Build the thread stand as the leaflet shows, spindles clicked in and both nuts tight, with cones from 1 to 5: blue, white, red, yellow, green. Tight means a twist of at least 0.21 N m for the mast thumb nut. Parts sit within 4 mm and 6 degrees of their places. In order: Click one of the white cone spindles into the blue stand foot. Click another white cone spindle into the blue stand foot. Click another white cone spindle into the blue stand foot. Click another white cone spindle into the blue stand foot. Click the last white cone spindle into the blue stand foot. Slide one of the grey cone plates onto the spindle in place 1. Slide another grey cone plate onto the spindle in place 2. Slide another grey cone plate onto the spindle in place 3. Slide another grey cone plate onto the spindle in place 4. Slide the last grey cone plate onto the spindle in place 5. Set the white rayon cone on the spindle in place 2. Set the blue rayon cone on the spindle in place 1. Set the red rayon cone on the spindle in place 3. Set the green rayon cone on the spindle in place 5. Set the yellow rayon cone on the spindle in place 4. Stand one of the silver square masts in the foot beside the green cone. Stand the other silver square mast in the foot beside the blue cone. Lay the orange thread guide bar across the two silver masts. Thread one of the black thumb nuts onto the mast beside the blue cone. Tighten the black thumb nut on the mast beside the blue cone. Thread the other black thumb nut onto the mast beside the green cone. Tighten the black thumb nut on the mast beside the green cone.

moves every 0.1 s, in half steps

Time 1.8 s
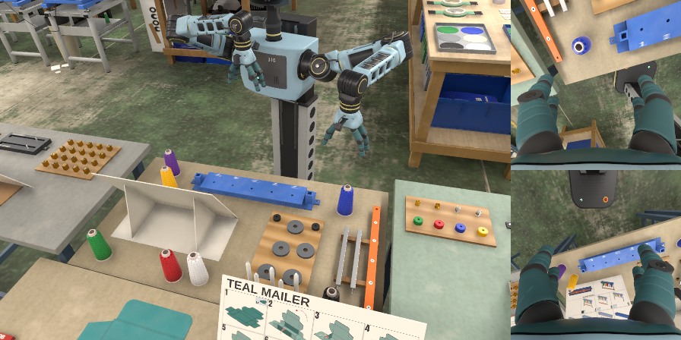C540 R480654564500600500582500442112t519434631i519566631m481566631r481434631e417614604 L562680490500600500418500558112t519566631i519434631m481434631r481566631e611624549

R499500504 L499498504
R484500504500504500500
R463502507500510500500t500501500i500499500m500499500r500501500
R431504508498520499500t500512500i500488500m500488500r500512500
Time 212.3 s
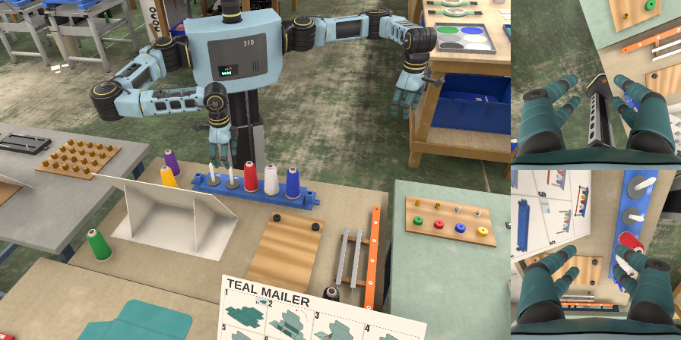C540 R461677476500600500529500596052t518466631i519534631m481534631r481466631e384620480 L608655499500600500437500422048t519532631i519468631m481468631r481532631e600612574

R396456418500546500500
R391462421500546500500
R386468424499548502500
R383474427499548502500
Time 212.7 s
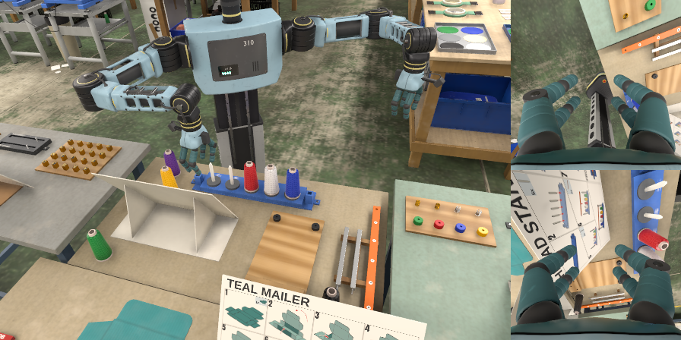C540 R443670462501600500554499584052t518466631i519534631m481534631r481466631e371617489 L608655499500600500437500422048t519532631i519468631m481468631r481532631e600612574

R382480431499548502500
R379488434499546502500
R376494438499546502500
R373502441499548502500e466490541
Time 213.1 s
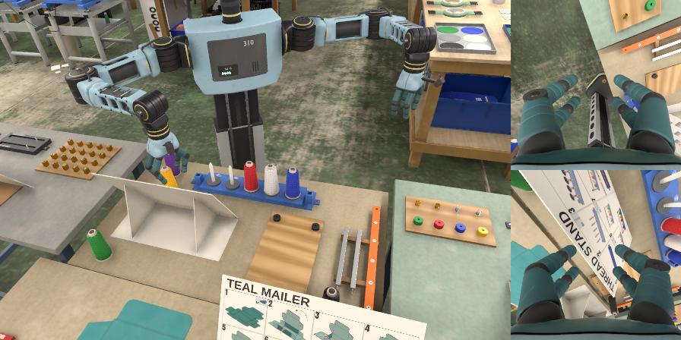C540 R423667450501600500575499566052t518466631i519534631m481534631r481466631e363616498 L608655499500600500437500422048t519532631i519468631m481468631r481532631e600612574

R371510447499548502500
R370518451498548501500
R371526457498548501500
R371536463499548502500
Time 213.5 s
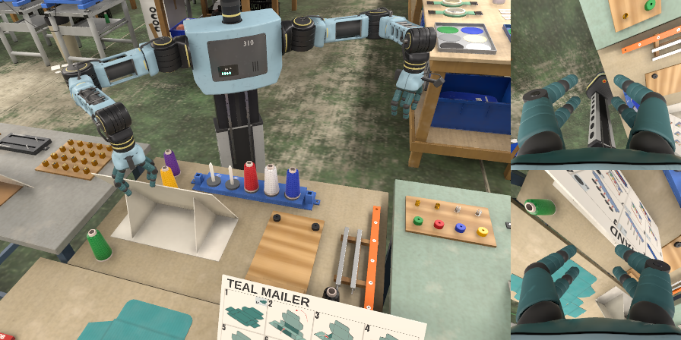C540 R401669440501600500591499542052t518466631i519534631m481534631r481466631e358615505 L608655499500600500437500422048t519532631i519468631m481468631r481532631e600612574

R372544468499548502500
R374554474499548502500
R379564482498546501500
R383574489499546504500
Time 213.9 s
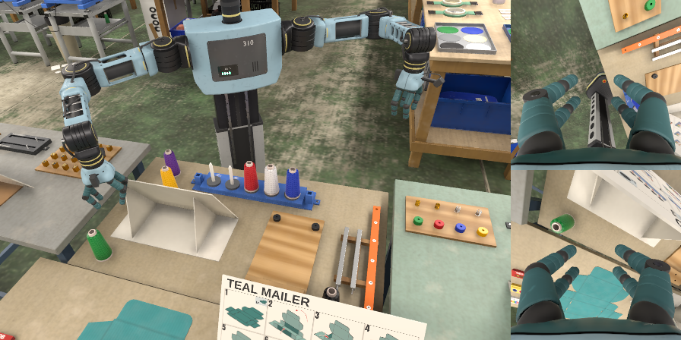C540 R380678435502600501599498514052t518466631i519534631m481534631r481466631e356616508 L608655499500600500437500422048t519532631i519468631m481468631r481532631e600612574

R389582497499544504500
R398590503499542504500
R406592510498538501500
R427588511498530501500
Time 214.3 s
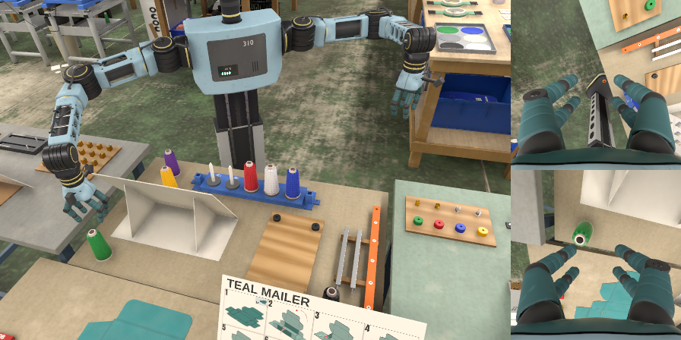C540 R361693435501600501599499489052t518466631i519534631m481534631r481466631e356619509 L608655499500600500437500422048t519532631i519468631m481468631r481532631e600612574

R445578510498522501500
R471562509
R486542505499506502500
R497524503
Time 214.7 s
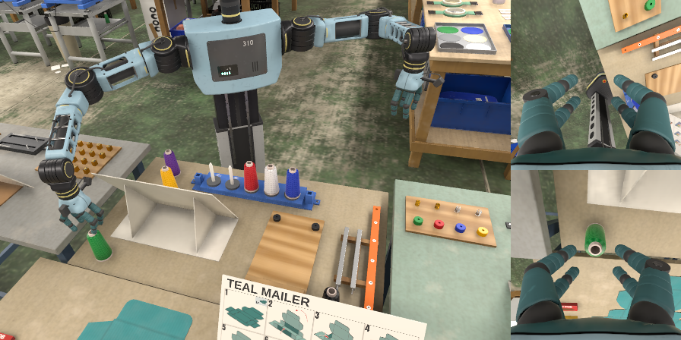C540 R354704436501600500598499479052t518466631i519534631m481534631r481466631e357622507 L608655499500600500437500422048t519532631i519468631m481468631r481532631e600612574

hold
hold
hold
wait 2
R501498502
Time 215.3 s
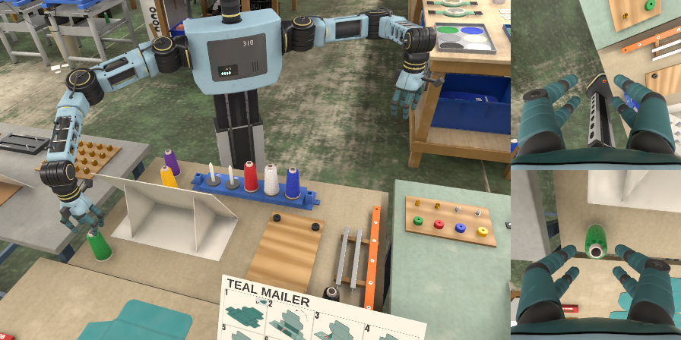C540 R354706436500600500598500479052t518466631i519534631m481534631r481466631e357622507 L608655499500600500437500422048t519532631i519468631m481468631r481532631e600612574

R504498501
hold
hold
hold
R499512504
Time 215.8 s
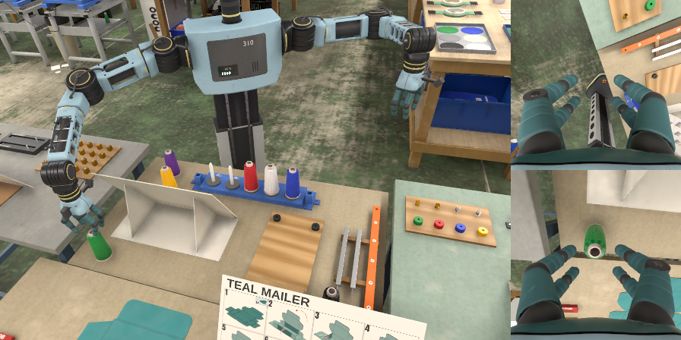C540 R355706436500600500598500479052t518466631i519534631m481534631r481466631e358622507 L608655499500600500437500422048t519532631i519468631m481468631r481532631e600612574

R498526506
R500544506e510508486
R500554506
R499558504
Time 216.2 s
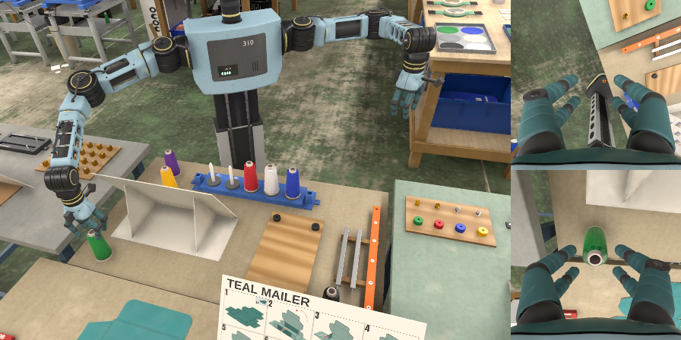C540 R354712436500600500598500479052t518466631i519534631m481534631r481466631e359624505 L608655499500600500437500422048t519532631i519468631m481468631r481532631e600612574

R499556502
R499546502
R501532502t500505500i500495500m500495500r500505500
R501518504
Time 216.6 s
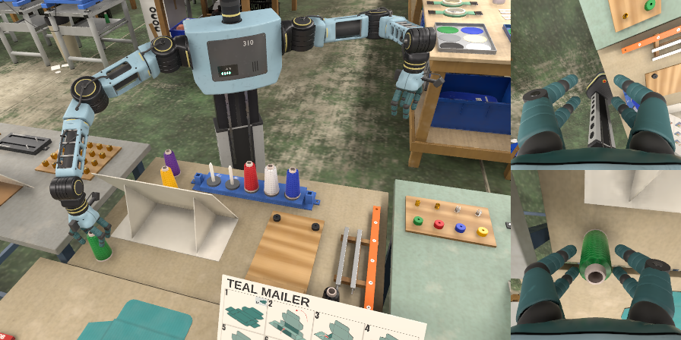C540 R354721436501600500598499479051t518467631i519533631m481533631r481467631e361627502 L608655499500600500437500422048t519532631i519468631m481468631r481532631e600612574

R499506502t500505500
Rt500505500i500496500m500495500r500505500
R499498502t500505500i500496500m500495500r500505500
Rt500505500i500496500
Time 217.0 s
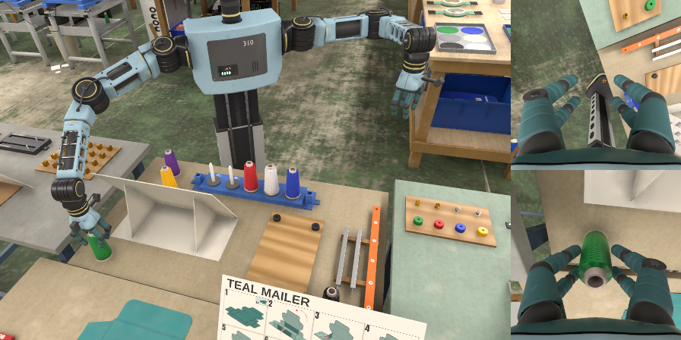C540 R354722436500600500598500479039t518473631i519528631m481528631r481472631e362628502 L608655499500600500437500422048t519532631i519468631m481468631r481532631e600612574

Rt500505500i500496500m500495500r500505500
Rt500505500i500496500m500495500r500505500
Rt500501500i500496500r500505500
Ri500496500m500501500r500505500
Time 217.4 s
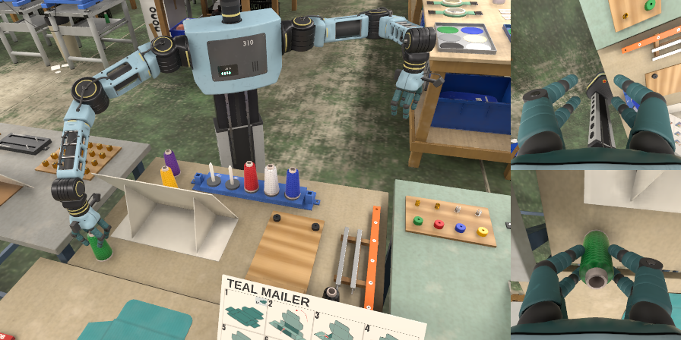C540 R354722437500600500598500479031t518477631i519524631m481524631r481477631e362628502 L608655499500600500437500422048t519532631i519468631m481468631r481532631e600612574

Rt500502499i500499500m500499500r500501500
Rt500510497i500490497m500488497r500511497
Rt500517494i500479492m500476491r500521491
Rt500520492i500471488m500470487r500528487
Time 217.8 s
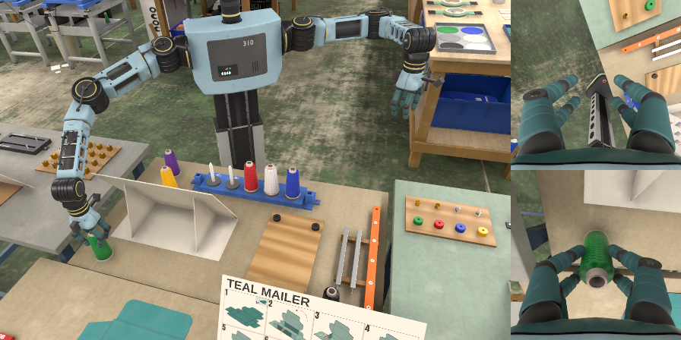C540 R354722436500600500598500479027t518479631i519523631m481523631r481480631e362628502 L608655499500600500437500422048t519532631i519468631m481468631r481532631e600612574

hold
Ri500472488
Rt500518493
hold
R499496502
R499488502
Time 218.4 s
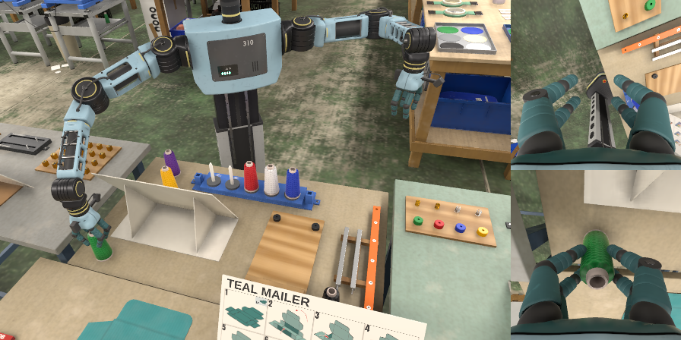C540 R354722436500600500598500479026t519480630i519522630m481522631r481480630e362628502 L608655499500600500437500422048t519532631i519468631m481468631r481532631e600612574

R499474502499500502500
R502452501499502502500
R507434498500506500500
R514414493500516500500
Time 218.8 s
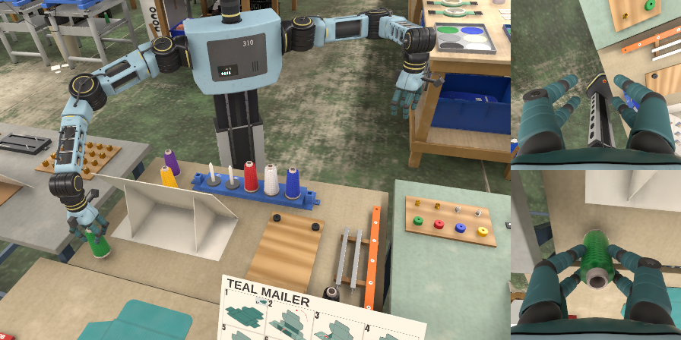C540 R355715436499600500597501477026t519480630i519522630m481522631r481480630e359625505 L608655499500600500437500422048t519532631i519468631m481468631r481532631e600612574

R522402487500524500500
R532392482500532500500
R537388477500540500500
R544384477501544498500
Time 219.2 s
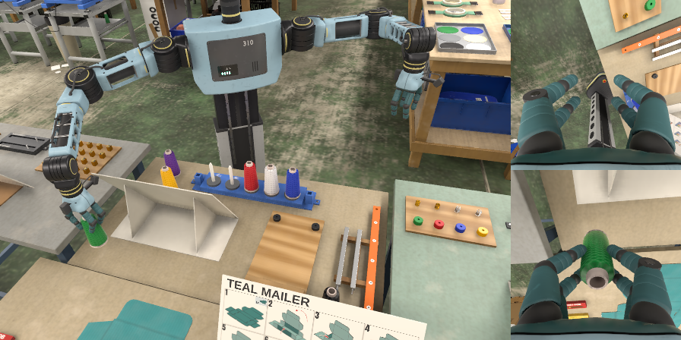C540 R359698433499600500592501461026t519480630i519522630m481522631r481480630e357620507 L608655499500600500437500422048t519532631i519468631m481468631r481532631e600612574

R547384478501544498500
R555384480501544498500
R559386483500542500500
R564388486500542500500e513476476 Le501500496
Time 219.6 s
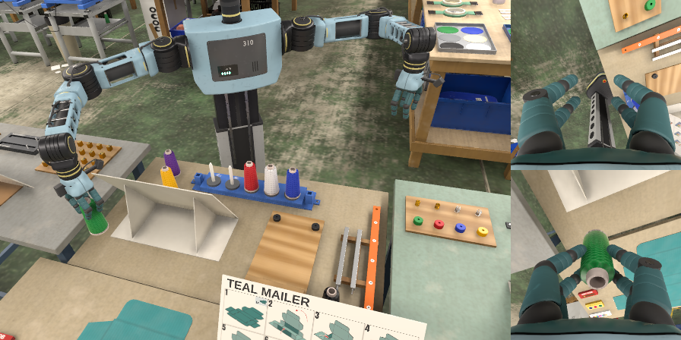C540 R368678429499600500579500438026t519480630i519522630m481522631r481480630e358617506 L608655499500600500437500422048t519532631i519468631m481468631r481532631e600612574

R569392490500542500500
R576396494501542498500
R581402499501542498500
R587410507501540498500
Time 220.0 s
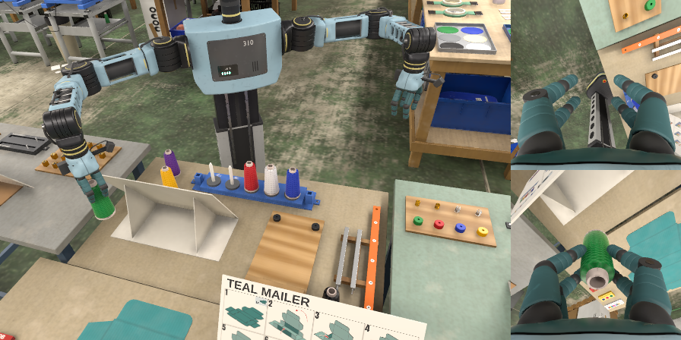C540 R380660428499600499561500421026t519480630i519522630m481522631r481480630e360613502 L608655499500600500437500422048t519532631i519468631m481468631r481532631e600612574

R590422512500538500500
R583438516500534500500
R570456517501528498500
R544474514
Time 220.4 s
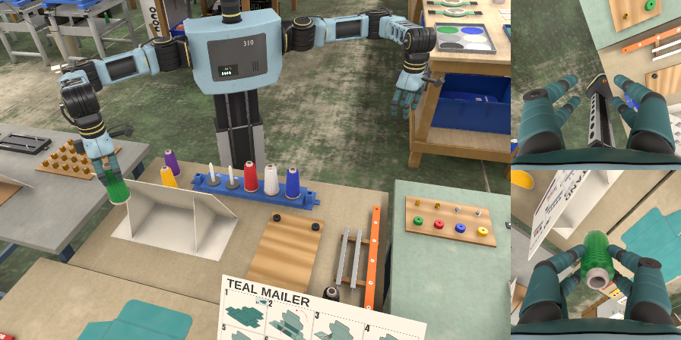C540 R395648430499600499543500410026t519480630i519522630m481522631r481480630e363611498 L608655499500600500437500422048t519532631i519468631m481468631r481532631e600612574

hold
R505496503
hold
R499500502500500500500t499517494i501472487m501472487r501526488
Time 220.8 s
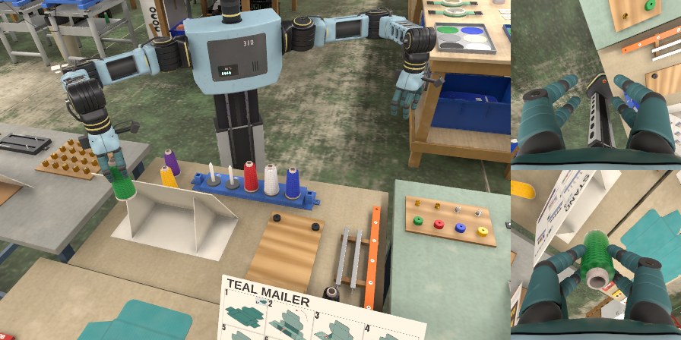C540 R397647431500600500540500408026t519480630i519522630m481522631r481480630e364611497 L608655499500600500437500422048t519532631i519468631m481468631r481532631e600612574

hold
B499500500
B494503500
B484509500
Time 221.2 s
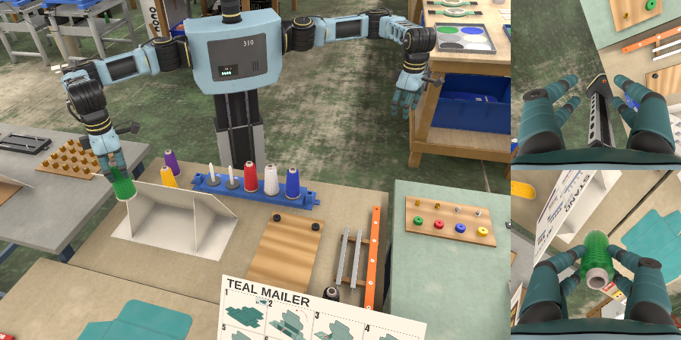C540 R398648431500600500540500408026t519480630i519522630m481522631r481480630e364611498 L608655500500600501437501422048t519532631i519468631m481468631r481532631e601612575

B471517500
B460523500
Ri501472488m501472487r501526488 B452527500
R505492512 B446530500
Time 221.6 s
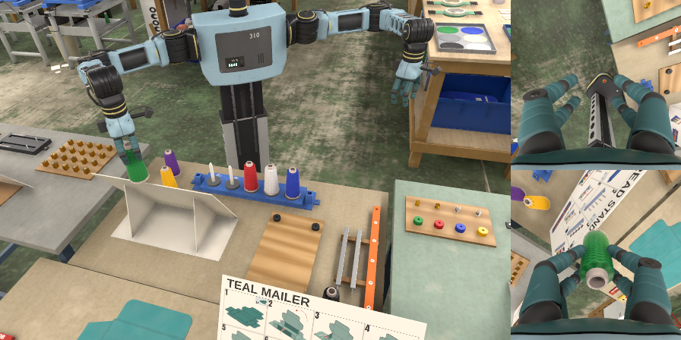C540 R404647452500600500540500408026t519480630i519522630m481521631r481480630e368610515 L614655520500600500437500422048t519532631i519468631m481468631r481532631e606612593

Ri501472487m501472487r501526488 B443532499
Ri501472487m501472487r501526488 B443532499
Ri501472487m501472487r501526488 B447530500
Ri501472487m501472487r501526488 B452526500
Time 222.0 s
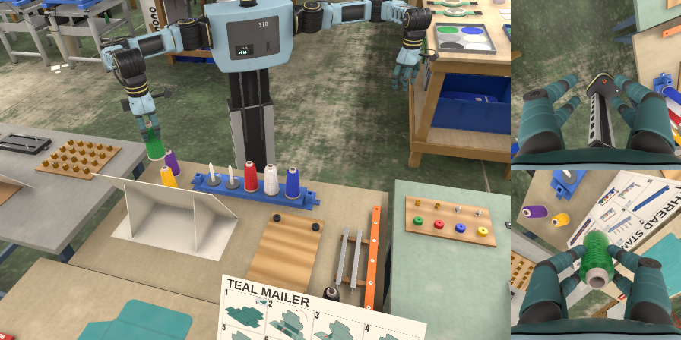C540 R411647477500600500540500408026t519480630i519522630m481521631r481480630e377611540 L622655545500600500437500422048t519532631i519468631m481468631r481532631e613612617

Ri501472487m501472487r501526488 B460522500
Ri501472487m501472487r501526488 B470516500
Ri501472487m501472487r501526488 B483510500
Ri501472487m501472487r501526488
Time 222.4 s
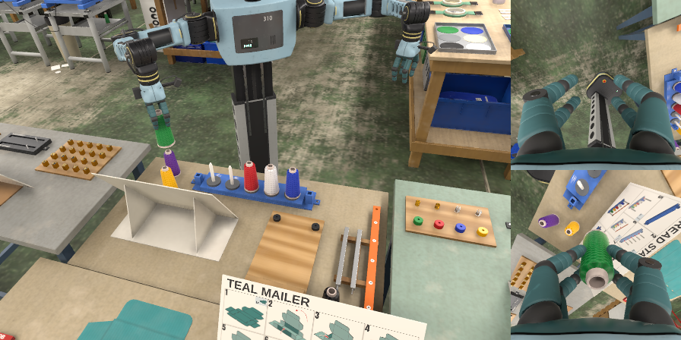C540 R415646490499600499540499408026t519480630i519522630m481521631r481480630e381611554 L625655558500600500437500422048t519532631i519468631m481468631r481532631e618612631

Ri501472487m501472487r501526488
Ri501472487m501472487r501526488
Ri501472487m501472487r501526488
Ri501472487m501472487r501526488
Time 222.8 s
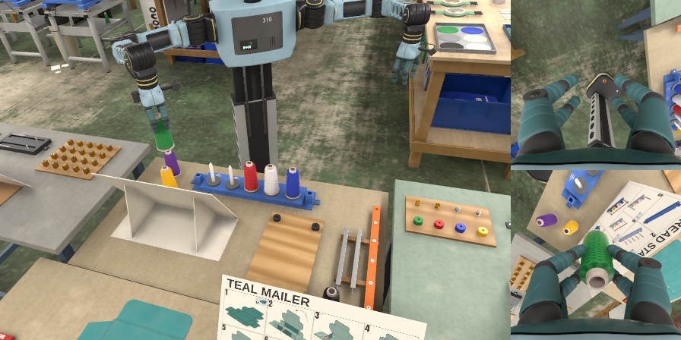C540 R414648487500600500540500408026t519480630i519522630m481521631r481480630e381611554 L625655555500600501437501423048t519532631i519468631m481468631r481532631e618612631

Ri501472487m501472487r502526488
Ri502472487m502472487r502526488
Ri502472487m502472486r502526488
Ri502472487m502472486r502526488
